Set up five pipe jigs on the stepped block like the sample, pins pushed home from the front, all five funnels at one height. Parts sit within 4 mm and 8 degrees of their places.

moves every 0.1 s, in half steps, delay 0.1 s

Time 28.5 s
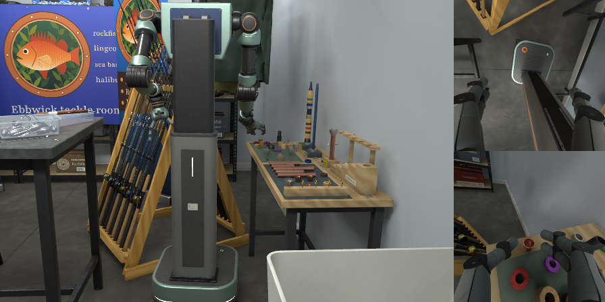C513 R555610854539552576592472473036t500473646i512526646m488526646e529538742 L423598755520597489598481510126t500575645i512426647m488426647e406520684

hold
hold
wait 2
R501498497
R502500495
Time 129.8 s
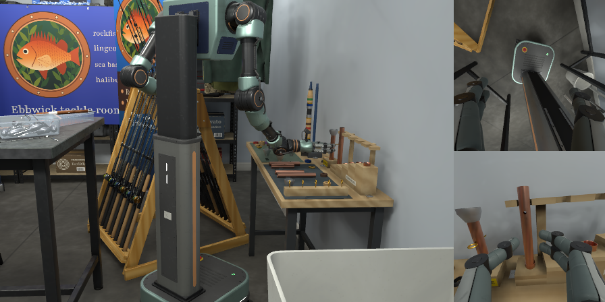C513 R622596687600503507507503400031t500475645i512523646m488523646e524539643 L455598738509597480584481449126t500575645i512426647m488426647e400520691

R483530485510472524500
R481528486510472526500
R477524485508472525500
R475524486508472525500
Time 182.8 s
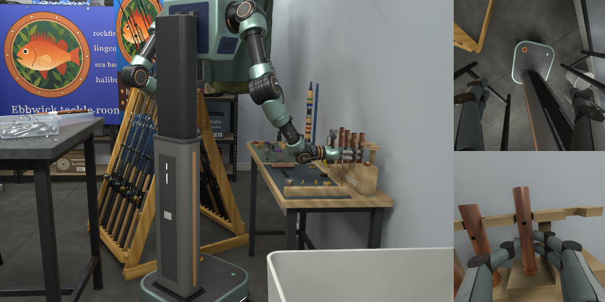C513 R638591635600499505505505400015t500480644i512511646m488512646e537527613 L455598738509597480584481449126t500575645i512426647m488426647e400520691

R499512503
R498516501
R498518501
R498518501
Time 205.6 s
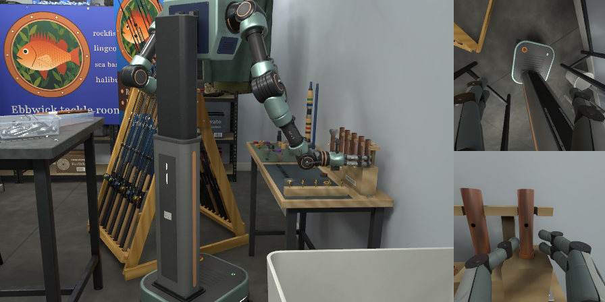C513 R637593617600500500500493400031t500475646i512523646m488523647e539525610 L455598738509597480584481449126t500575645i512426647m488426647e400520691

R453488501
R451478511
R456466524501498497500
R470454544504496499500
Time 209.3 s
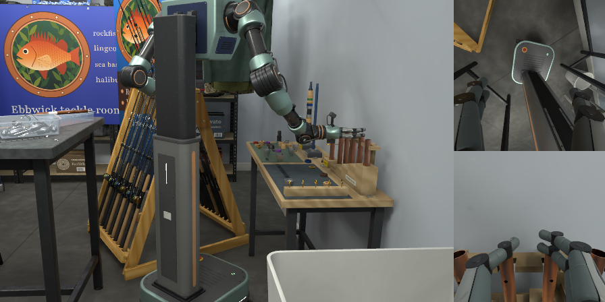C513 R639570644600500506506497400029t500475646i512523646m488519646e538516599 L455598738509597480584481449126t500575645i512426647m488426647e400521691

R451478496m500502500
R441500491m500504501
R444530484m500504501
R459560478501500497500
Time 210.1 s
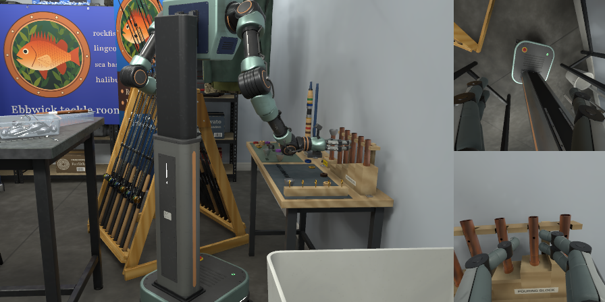C513 R623584637600499506506500400031t500475646i512523646m488523647e526522604 L455598738509597480584481449126t500575645i512426647m488426647e400520691

R512536493
R520516496
R519504499
R513500501
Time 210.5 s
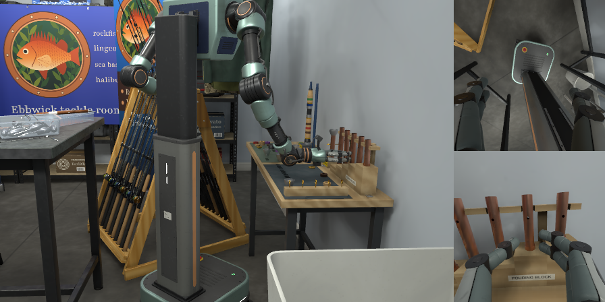C513 R625593635600500506506500400031t500475646i512523646m488523647e529527611 L455598738509597480584481449126t500575645i512426647m488426647e400520691

hold
hold
hold
hold
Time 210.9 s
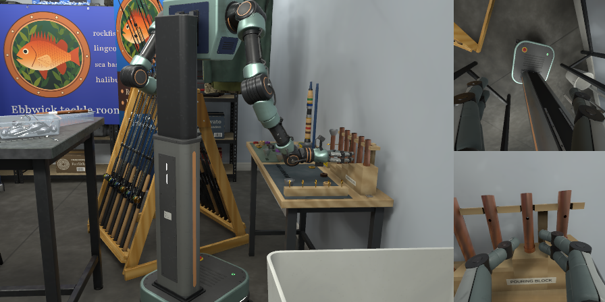C513 R626593635600500506506500400031t500475646i512523646m488523647e530527611 L455598738509597480584481449126t500575645i512426647m488426647e400520691

hold
hold
hold
R504498500
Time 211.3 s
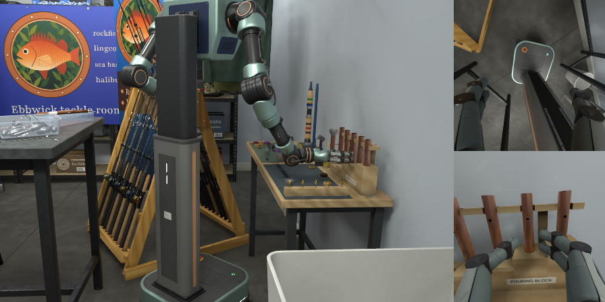C513 R626593635600500506506500400031t500475646i512523646m488523647e530527611 L455598738509597480584481449126t500575645i512426647m488426647e400520691

R512500502
R523500504
R531500503
R533500502
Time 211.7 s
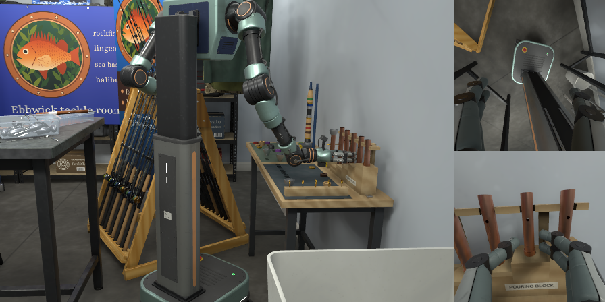C513 R630593635600500506506500400031t500475646i512523646m488523647e532527612 L455598738509597480584481449126t500575645i512426647m488426647e400520691

R531500503
R525500503
R516500502
R507498501
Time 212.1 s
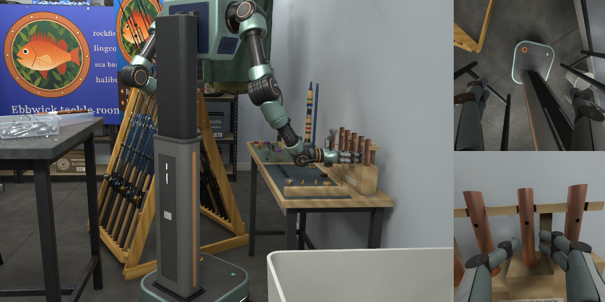C513 R637594635600500506506500400031t500475646i512523646m488523647e536528615 L455598738509597480584481449126t500575645i512426647m488426647e400520691

hold
hold
Rt500505500i500496500m500496500
Ri500495500m500495500
Rt500505500m500495500
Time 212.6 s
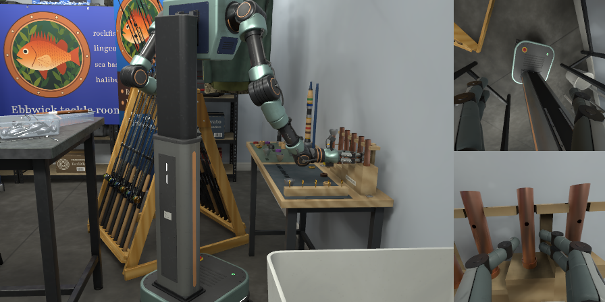C513 R637594635600500506506500400030t500476646i512523646m488523647e537528615 L455598738509597480584481449126t500575645i512426647m488426647e400520691

Rt500505500i500495500m500495500
Rt500505500i500495500m500495500
Rt500501500i500495500m500495500
Rt500503499i500499499m500498499
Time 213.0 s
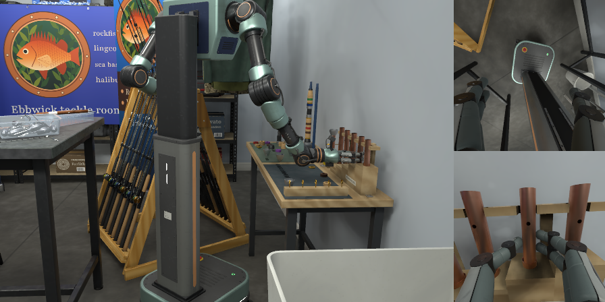C513 R637594635600500506506500400019t500481646i512518647m488517647e537528615 L455598738509597480584481449126t500575645i512426647m488426647e400520691

Rt500507497i500496498m500496498
Rt500512495i500494497m500494497
Rt500513495i500493497m500492497
Rt500512496
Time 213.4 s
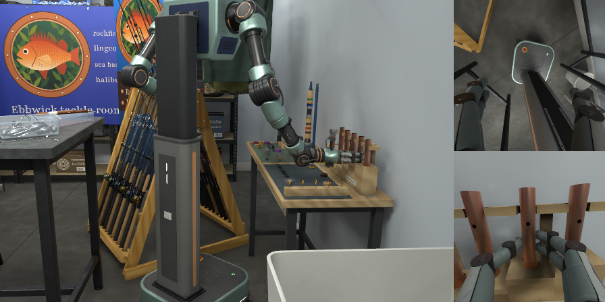C513 R637594635600500506506500400017t500482645i512517646m488516646e537528615 L455598738509597480584481449126t500575645i512426647m488426647e400520691

Rt500511496i500492498
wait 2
R500496500t500518492i500486495m500486495
Rt500527486i500479491m500479491
R500494500t500529485i500477490m500477490
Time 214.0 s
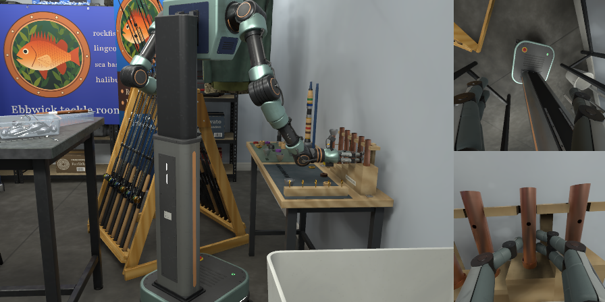C513 R637594635600500506506500400016t500483645i512516646m488516646e537528615 L455598738509597480584481449126t500575645i512426647m488426647e400520691

R498492501t500529485
hold
R498496501500500500500
hold
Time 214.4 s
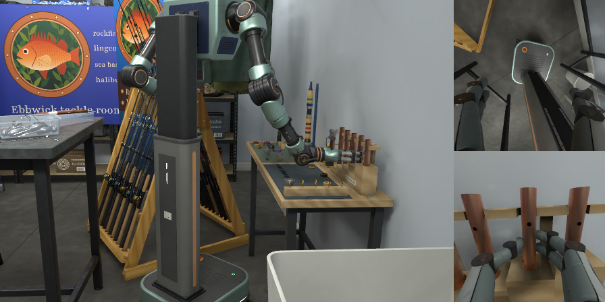C513 R637593635600500506506500400015t500484645i512516646m488515646e537528614 L455598738509597480584481449126t500575645i512426647m488426647e400520691

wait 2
R500498500498500501500
R501500502
R499502503496500500500
R499504503496500500500
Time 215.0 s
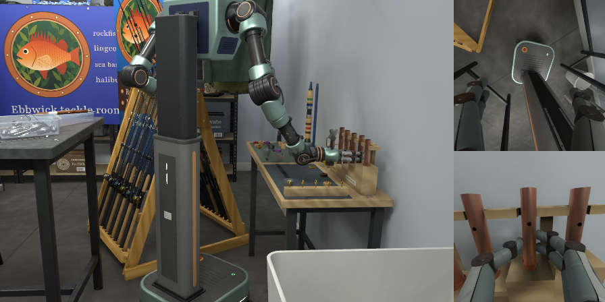C513 R637593635600501506506499400015t500484645i512516646m488515646e537528614 L455598738509597480584481449126t500575645i512426647m488426647e400520691

hold
R498502501498500501500
hold
hold
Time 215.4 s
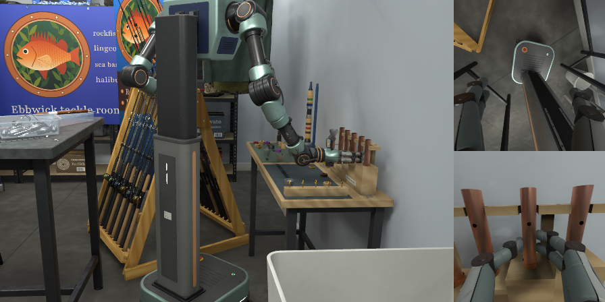C513 R637594636600501506506497400015t500484645i512516646m488515646e537528615 L455598738509597480584481449126t500575645i512426647m488426647e400520691

R498496501
R498490501
R500480500
R500474500
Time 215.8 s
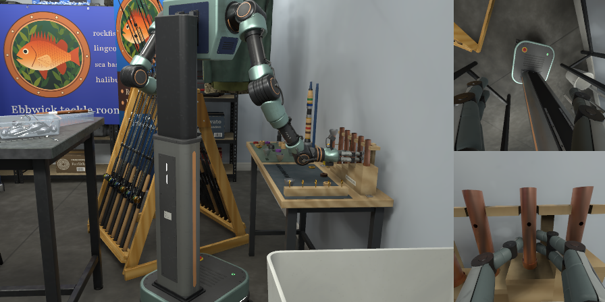C513 R637593636600501506506497400015t500484645i512516646m488516646e536527613 L455598738509597480584481449126t500575645i512426647m488426647e400520691

R494472500
R487476499
R476484499
R468490500
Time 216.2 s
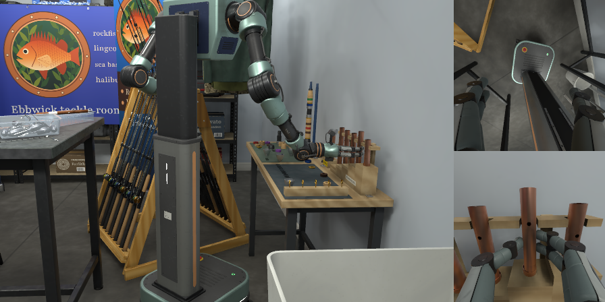C513 R635588635600501506506497400015t500484645i512516646m488516646e534524608 L455598738509597480584481449126t500575645i512426647m488426647e400520691

R472494500
R481496501
hold
Rt500528485i500477489m500477489
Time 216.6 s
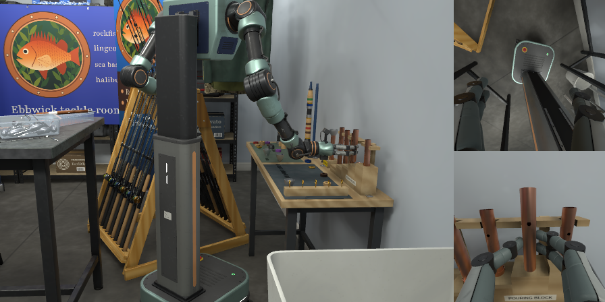C513 R630587635600501505506497400015t500484645i512516646m488516646e531523606 L455598738509597480584481449126t500575645i512426647m488426647e400520691

hold
R498498501
R498498501
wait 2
R505500502
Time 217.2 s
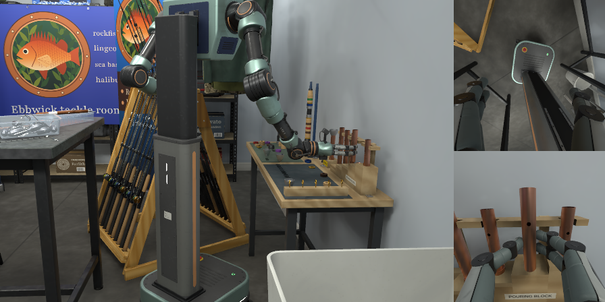C513 R630587635600501506506497400015t500484645i512516646m488515646e531523606 L455598738509597480584481449126t500575645i512426647m488426647e400520691

R512500504
R523502504502502499500
R529504502502504499500
R525502503
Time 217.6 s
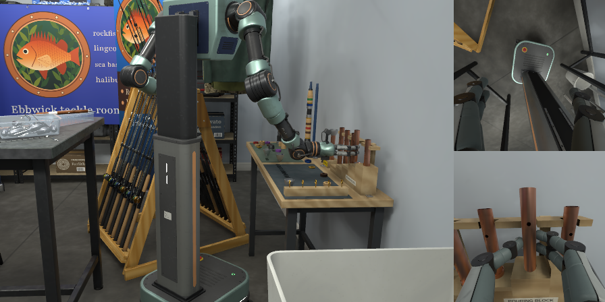C513 R633588635600501505505497400015t500484645i512516646m488515646e533524608 L455598738509597480584481449126t500575645i512426647m488426647e400520691

R517504504
R507504501
R500504500
R496504501
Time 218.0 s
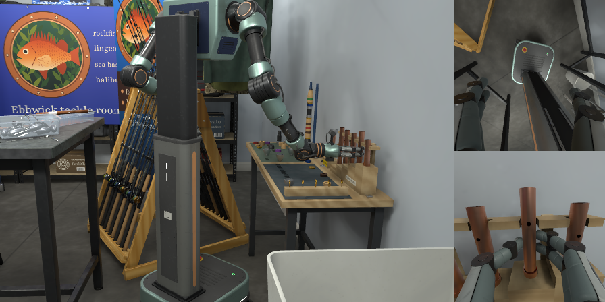C513 R637589636600500504504498400015t500484645i512516646m488515646e536526611 L455598738509597480584481449126t500575645i512426647m488426647e400520691

R497504503
R499504503
R500504500
R500504500
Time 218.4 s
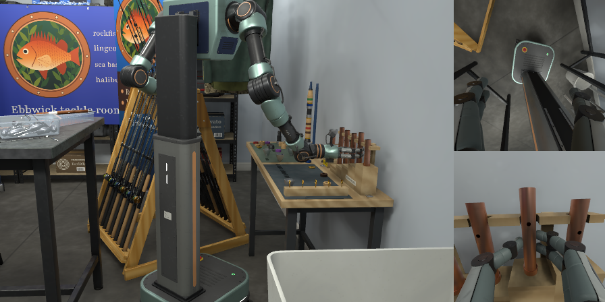C513 R637590636600500504504498400015t500484645i512516646m488516646e536527612 L455598738509597480584481449126t500575645i512426647m488426647e400520691

R498504501
R498502501
R498500501
hold
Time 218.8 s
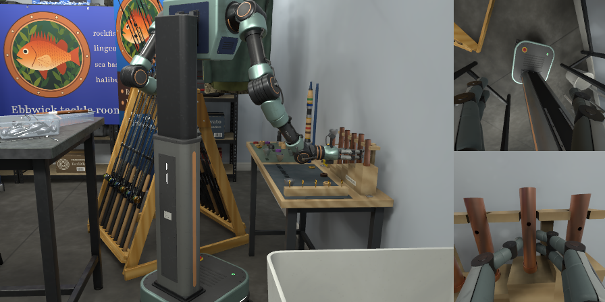C513 R637591636600500504504498400015t500484645i512516646m488515646e536527613 L455598738509597480584481449126t500575645i512426647m488426647e400520691

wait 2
R500500500
R500502500
R499506503
R499508503
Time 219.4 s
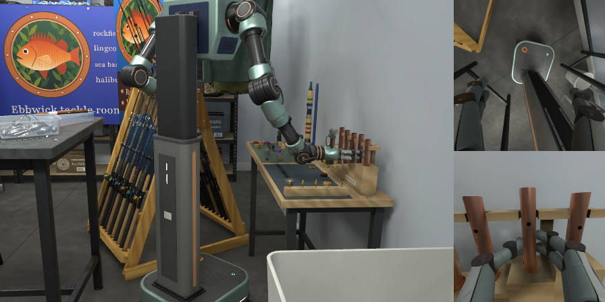C513 R637592636600500504504498400015t500484645i512516646m488515646e537528614 L455598738509597480584481449126t500575645i512426647m488426647e400520691

R498510501
R498510501
R498506501
R498506501
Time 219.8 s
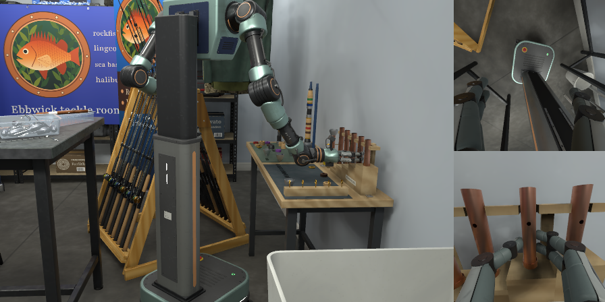C513 R637594636600500504504498400015t500484645i512516646m488516646e537529616 L455598738509597480584481449126t500575645i512426647m488426647e400520691

hold
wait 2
Rt500514494i500488495m500488495
R498502501t500499500i500499500m500499500
Rt500498500i500501500m500501500
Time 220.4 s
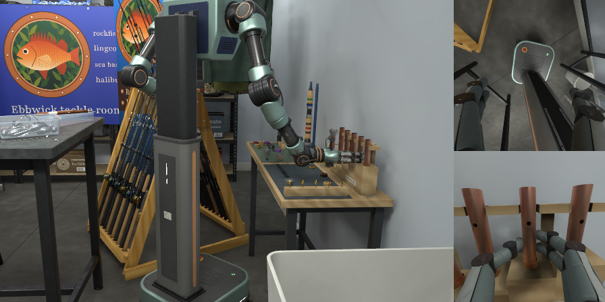C513 R637594636600500504504498400016t500483645i512517646m488516646e537529617 L455598738509597480584481449126t500575645i512426647m488426647e400520691

R500502500501500502500t500497500i500502500m500502500
R500500500t500497500i500504500m500504500
R498496501t500495500i500506500m500506500
R492494501i500505500
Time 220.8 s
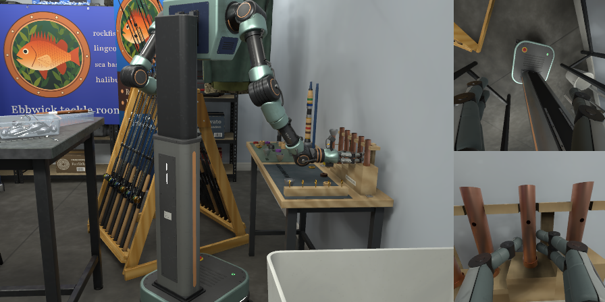C513 R637594636600501504504498400025t500479645i512520646m488520647e537529616 L455598738509597480584481449126t500575645i512426647m488426647e400520691

R483494500
R466492496
R451490491
R451490474
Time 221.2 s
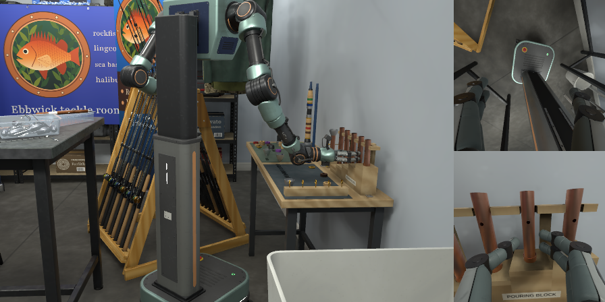C513 R630593635600501504504498400031t500476645i512523646m488523647e532527612 L455598738509597480584481449126t500575645i512426647m488426647e400520691

R460492454501498497500
R480500433503498497500
R500506425504498499500
R509506442
